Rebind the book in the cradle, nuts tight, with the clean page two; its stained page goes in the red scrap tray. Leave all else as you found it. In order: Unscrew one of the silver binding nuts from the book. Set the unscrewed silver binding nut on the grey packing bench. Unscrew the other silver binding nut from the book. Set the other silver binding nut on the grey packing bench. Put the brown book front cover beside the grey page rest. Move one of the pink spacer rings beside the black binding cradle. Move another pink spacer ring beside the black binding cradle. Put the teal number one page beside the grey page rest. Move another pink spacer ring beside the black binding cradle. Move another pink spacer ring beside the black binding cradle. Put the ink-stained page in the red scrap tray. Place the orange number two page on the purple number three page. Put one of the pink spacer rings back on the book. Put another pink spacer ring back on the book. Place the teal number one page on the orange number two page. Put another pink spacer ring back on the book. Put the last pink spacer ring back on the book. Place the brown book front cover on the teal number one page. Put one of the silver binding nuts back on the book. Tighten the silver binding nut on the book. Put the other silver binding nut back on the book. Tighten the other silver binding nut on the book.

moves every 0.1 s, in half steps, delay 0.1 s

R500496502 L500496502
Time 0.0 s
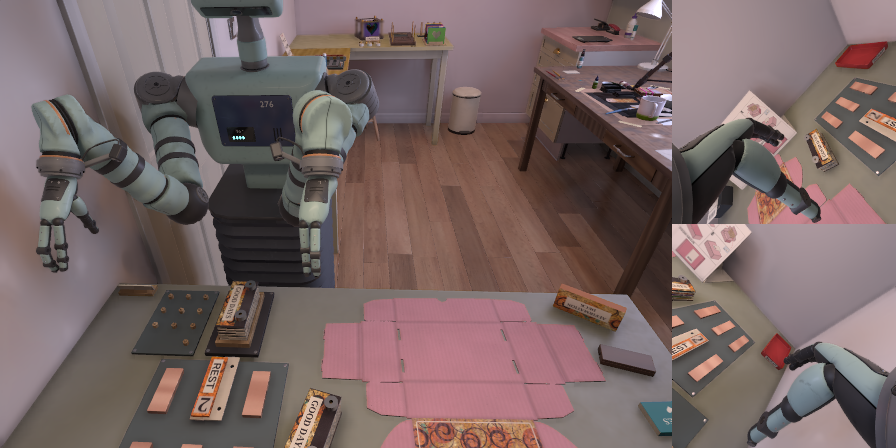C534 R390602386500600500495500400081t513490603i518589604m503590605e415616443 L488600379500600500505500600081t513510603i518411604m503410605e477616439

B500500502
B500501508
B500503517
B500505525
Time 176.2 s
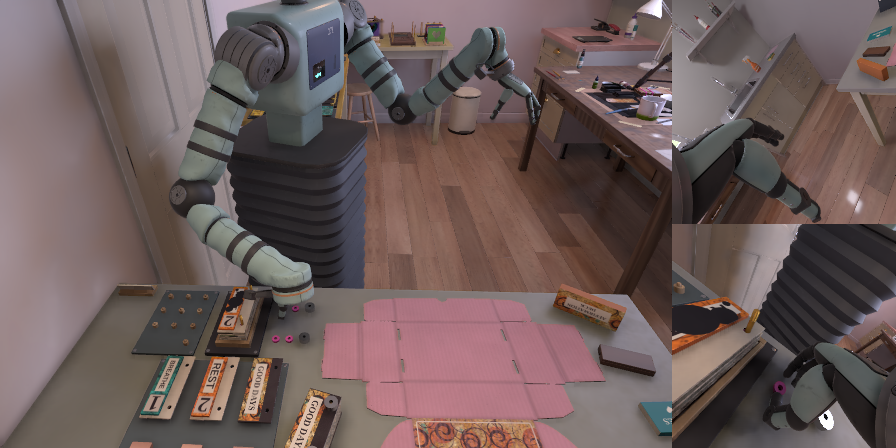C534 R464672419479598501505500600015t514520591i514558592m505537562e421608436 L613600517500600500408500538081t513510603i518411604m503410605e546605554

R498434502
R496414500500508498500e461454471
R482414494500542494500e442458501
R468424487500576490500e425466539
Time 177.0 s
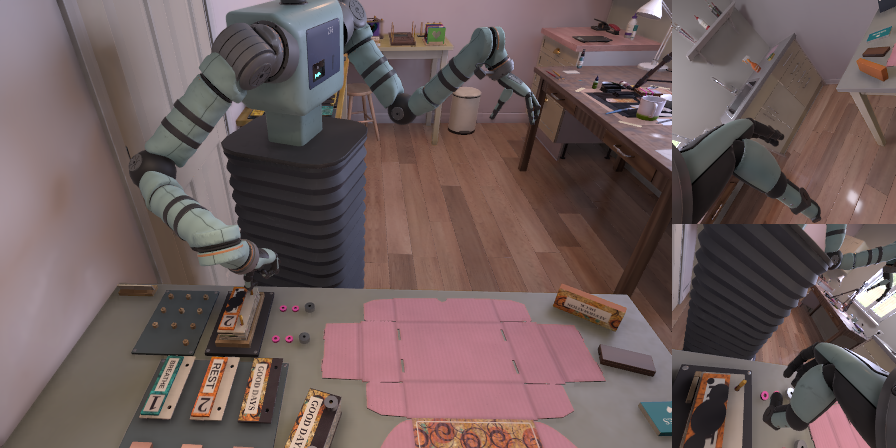C534 R454649414494600508579499562015t514520591i514558592m505537562e399599452 L613600517500600500408500538081t513510603i518411604m503410605e546605555

R450500479488596496500e496522616
R452506479488588498500e510522606
R464514485490566498500
R478522492492542500500e515512548
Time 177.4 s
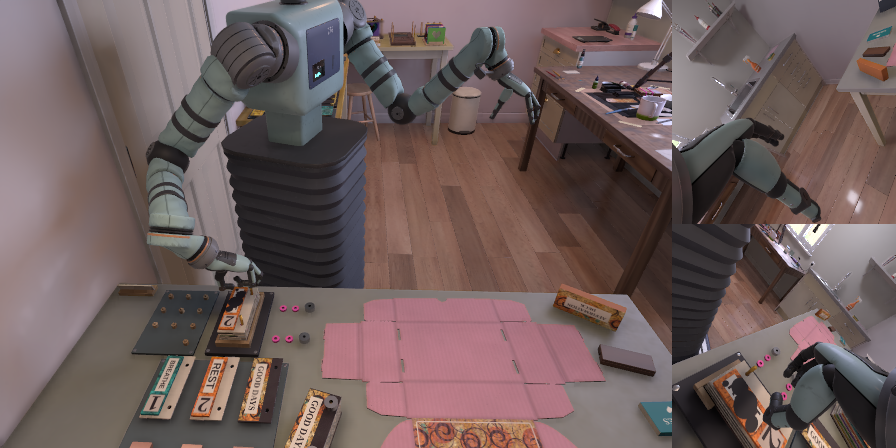C534 R444651410501600502600499504015t514520591i514558592m505537562e400603474 L613600517500600500408500538081t513510603i518411604m503410605e546605555

R490516496496520502500
hold
hold
hold
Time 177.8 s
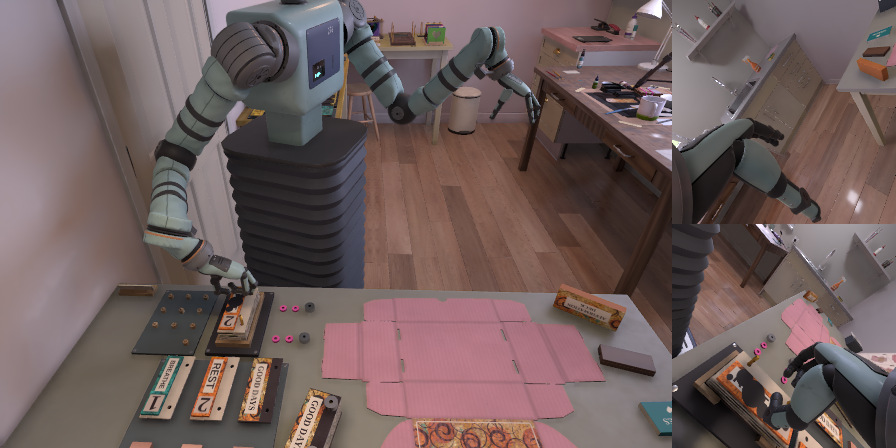C534 R443653409500600500600500495015t514520591i514558592m505537562e401603476 L613600517500600500408500538081t513510603i518411604m503410605e546605555

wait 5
Rt500500501i500501501m500500501
Rt500495507i500507508m499500510
Rt500484513i501519513m499509527
Rt501476512i504526511m499533540
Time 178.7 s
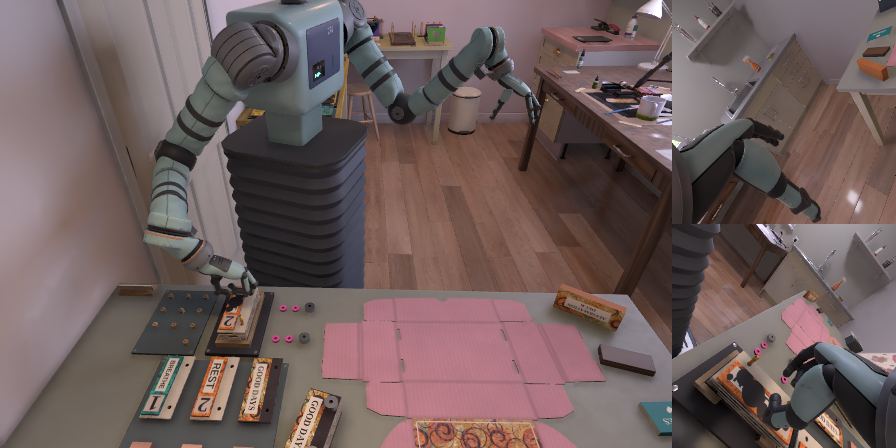C534 R443653409500600500600500495024t514515597i514566600m504537573e401603476 L613600517500600500408500538081t513510603i518411604m503410605e546605555

Rt499475506i506522504m501551532
Rt498483501m501540517
Ri503504499m501526503
Rm500511500
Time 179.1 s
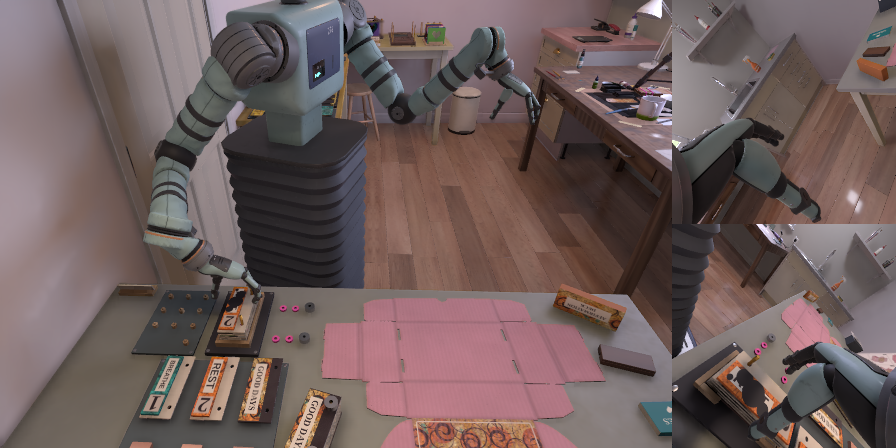C534 R443653409500600500600500495081t513490604i519586605m505584606e401603476 L613600517500600500408500538081t513510603i518411604m503410605e546605555

hold
R502500502t500506501i500495500m500496499
R502504502t500509501i500493501m500490500e496498498
R500506502e492494498
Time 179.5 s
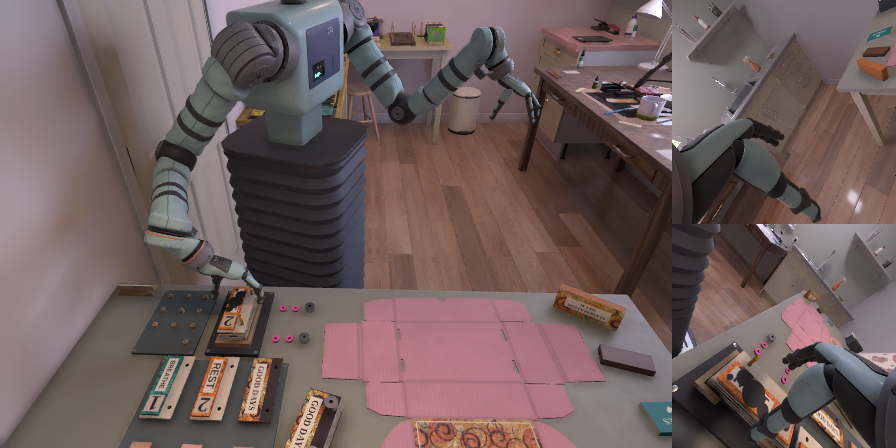C534 R443654409500600500600500495076t513495604i520583605m505584605e401603476 L613600517500600500408500538081t513510603i518411604m503410605e546605555

R500508500t500505500i500495500e492492496
R500508500t500503501i500497501m500499500e496496498
R500508502t500504501i500497501m500499500e500502500
R502510502500500498500t500501500i500499500e500502500
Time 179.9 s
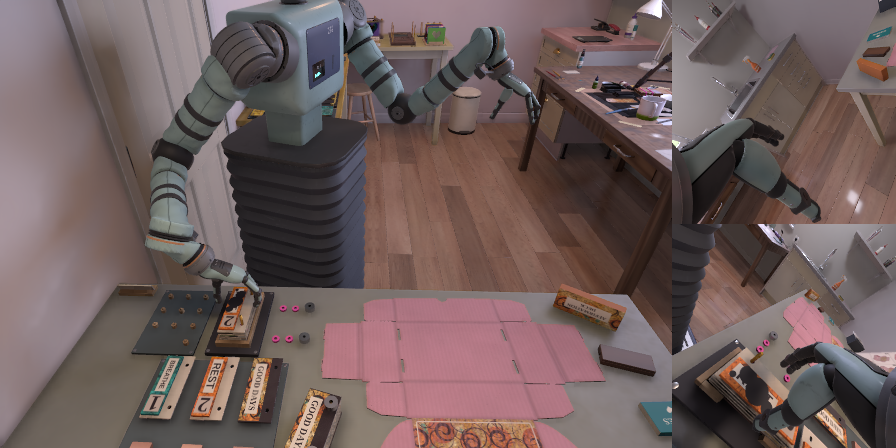C534 R443657409500600500600500495067t513500605i520579606m505580606e400603475 L613600517500600500408500538081t513510603i518411604m503410605e546605555

R502508502t500500499e498498498
R500510502e496494498
R500514502e496496496
R500512502t500499500e498498496
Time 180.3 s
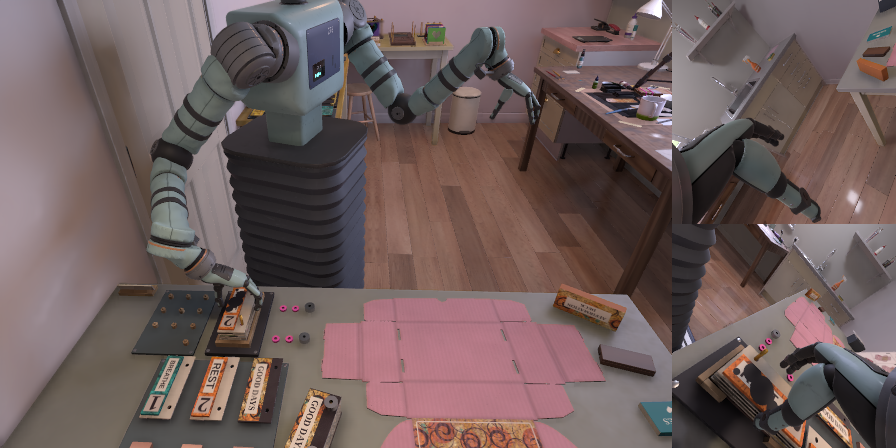C534 R443660409501600500600499495066t513500604i520578606m505579606e399602475 L613600517500600500408500539081t513510603i518411604m503410605e546605555

R500506500e500500498
R500502500e500502500
hold
hold
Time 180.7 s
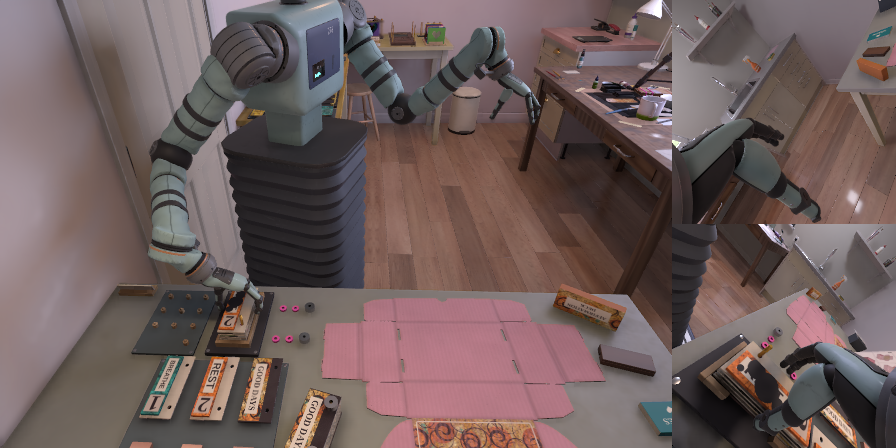C534 R443662409501600500600499495066t513500604i520579606m505579606e399602474 L613600517500600500408500538081t513510603i518411604m503410605e546605554

hold
Rt500506500i500496500m500495500
hold
hold
Rt500504500i500496500m500495500
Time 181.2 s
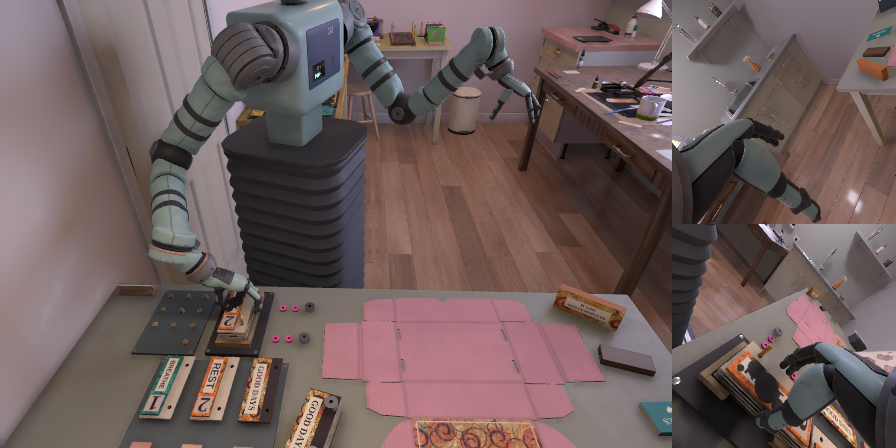C534 R443661409501600500600499495058t513504604i520575606m505575606e399602474 L613600517500600500408500539081t513510603i518411604m503410605e546605554

hold
Rt500501500i500501500m500500499
Rt500505500i500501500m500499499
hold
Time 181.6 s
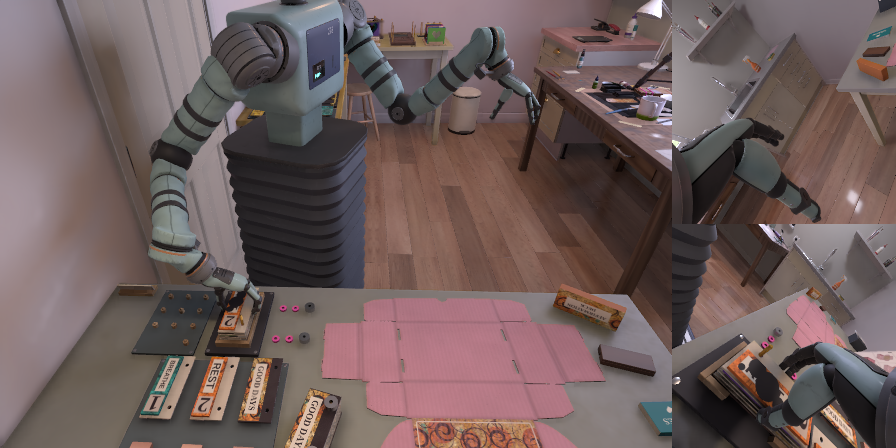C534 R443661409501600500600499495055t513506604i520574606m505573605e399602474 L613600517500600500408500538081t513510603i518411604m503410605e546605554

Ri500499500m500498500
Ri500498500m500497500
hold
R500494502
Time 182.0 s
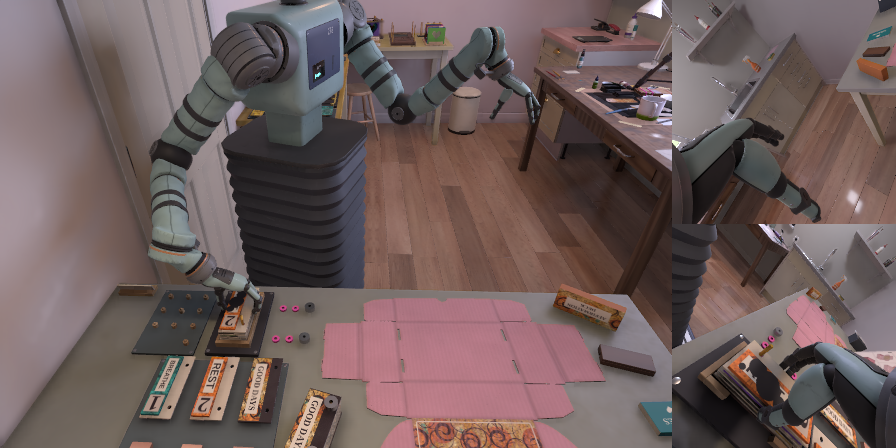C534 R443661409501600500600499495054t513507604i520574606m505573605e399602474 L613600517500600500408500538081t513510603i518411604m503410605e546605554

R500492502
hold
hold
hold
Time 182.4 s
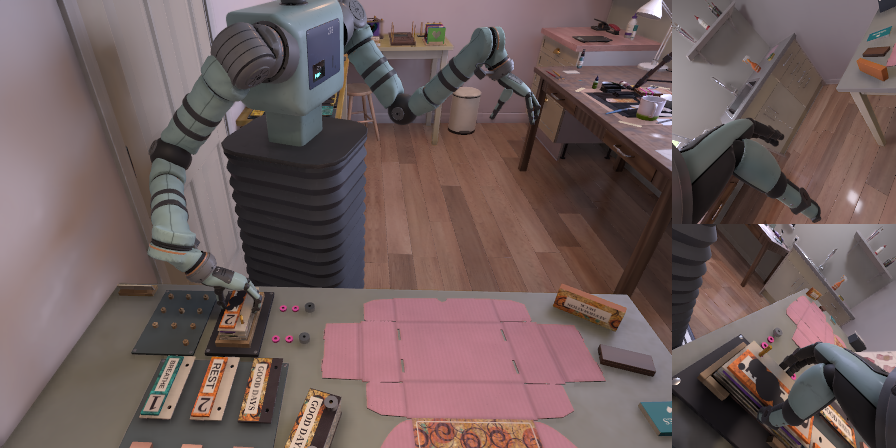C534 R443661409501600500600500495054t513507604i520573606m505573605e399602474 L613600517500600500408500538081t513510603i518411604m503410605e546605554

R500498502502500500500
R500496502504500500500
R500492502
R500488502502500500500
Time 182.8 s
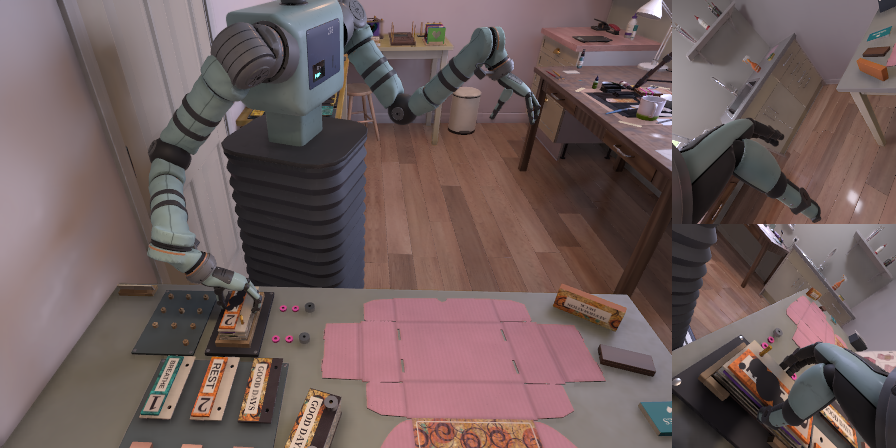C534 R443661409500600502600500495054t513507604i520573606m505573605e398602473 L613600517500600500408500538081t513510603i518411604m503410605e546605554

R500486502
R500486502
R500486502
R500486500
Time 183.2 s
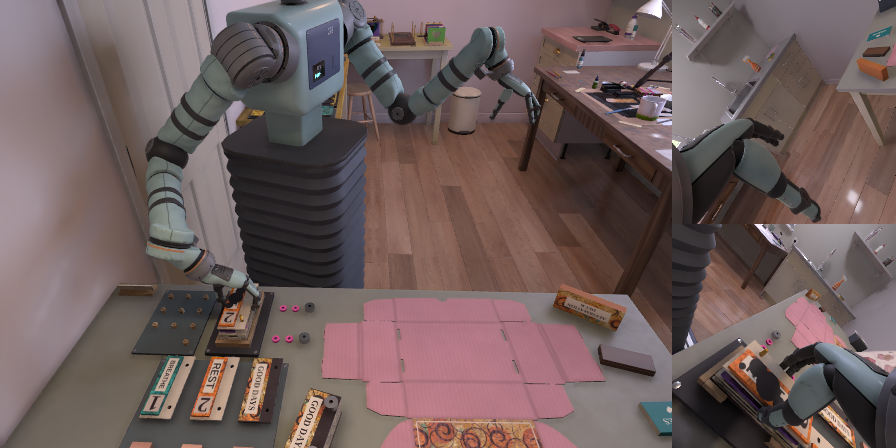C534 R443658409500600503600500495054t513507604i520573606m505573605e397600473 L613600517500600500408500538081t513510603i518411604m503410605e546605554

R500490500
hold
R500496502
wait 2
R500496502498500500500
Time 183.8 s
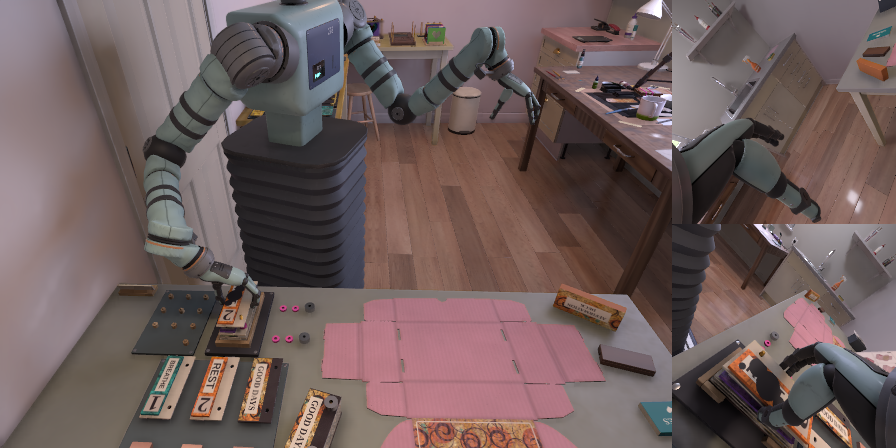C534 R443657409500600503600500495054t513507604i520573606m505573605e396600473 L613600517500600500408500538081t513510603i518411604m503410605e546605554

R500496504496498500500
R500494504496498500500
R500490502
R500488500
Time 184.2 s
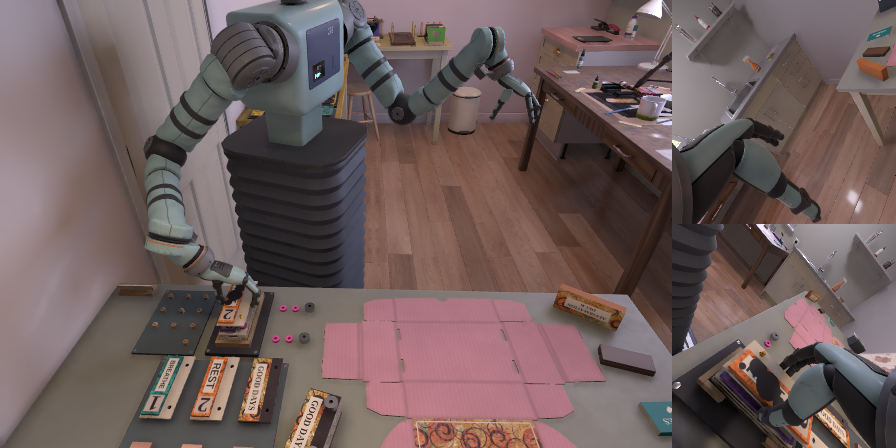C534 R443657409501600500600499496054t513507604i520573606m505573605e396600474 L613600517500600500408500538081t513510603i518411604m503410605e546605554

R500486502
R500486502
R500486502
R500486502
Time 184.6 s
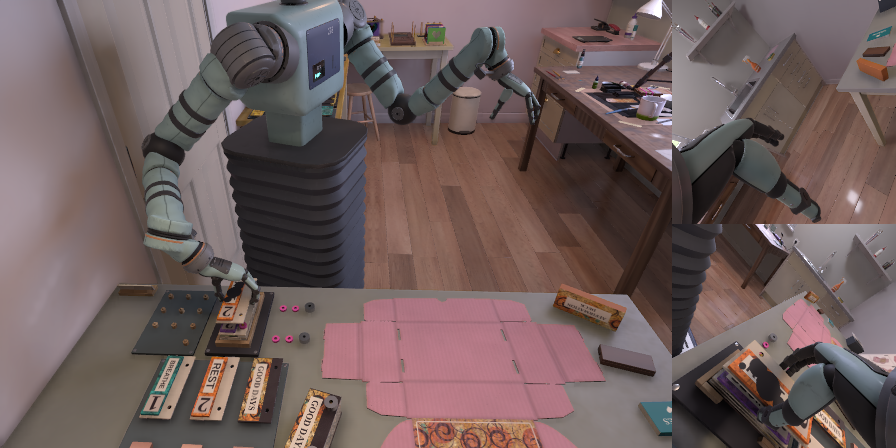C534 R443654409500600500600500496054t513507604i520573606m505573605e395598474 L613600517500600500408500538081t513510603i518411604m503410605e546605554

R500484502
R500476500
R500470502
R500478502
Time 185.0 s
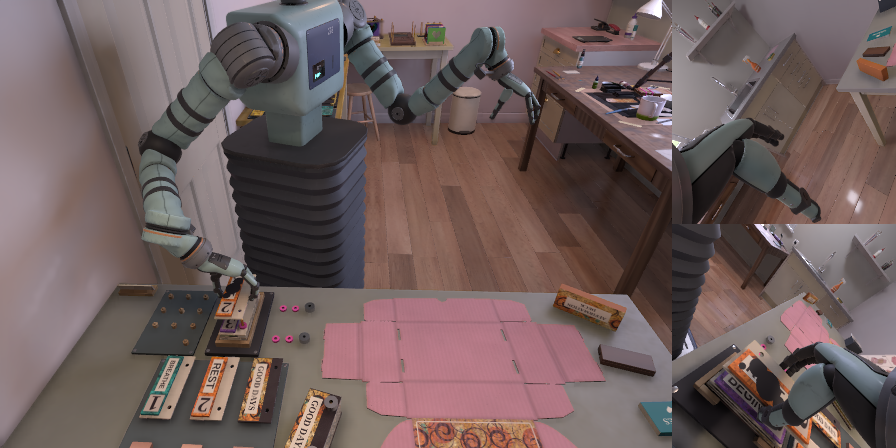C534 R443650409500600500600500496054t513507604i520573606m505573605e393596473 L613600517500600500408500538081t513510603i518411604m503410605e546605554

hold
hold
R502498502
R500496502500502500500
R498482496500506500500
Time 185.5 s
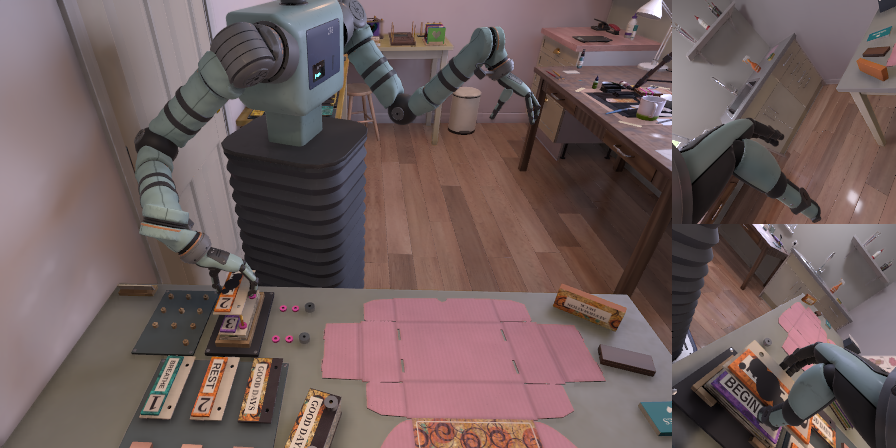C534 R443649409500600501600500496054t513507604i520573606m505573605e393596473 L613600517500600500408500538081t513510603i518411604m503410605e546605554

R492466488500514500500e494492502
R475456466500534500500
R459452445500552500500
R449452431500566500500
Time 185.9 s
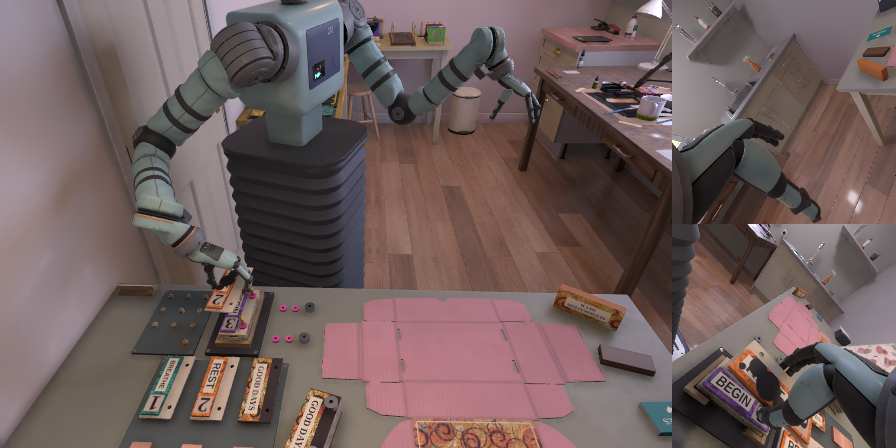C534 R439642403500600501597500477054t513507604i520573606m505573605e390593473 L613600517500600500408500539081t513510603i518411604m503410605e546605554

R445450425498578500500e496494498
R445450423498586502500e500500494
R445450423500592502500e500500486
R447448423498596500500e502502474
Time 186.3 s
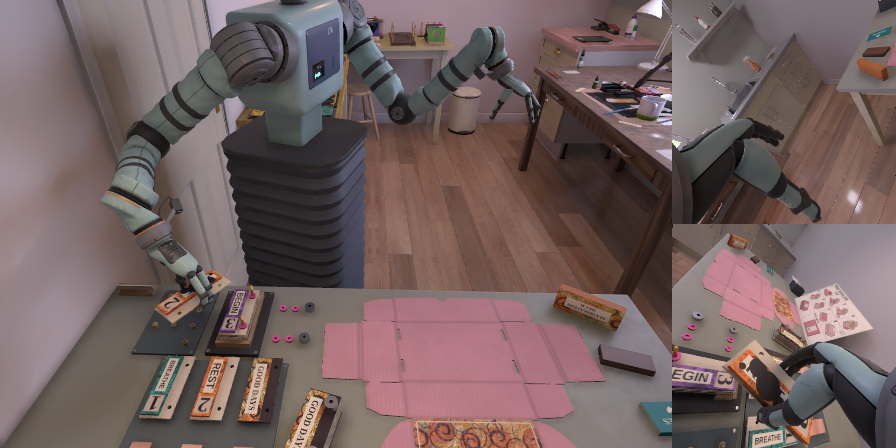C534 R427632387500600501568501426054t513507604i520573606m505573605e389591471 L613600517500600500408500538081t513510603i518411604m503410605e546605554

R447448423498598500500e509508460
R445450423498600502500e513510442
R445450423498602502500e517506424
R447448421498604502500e524502408
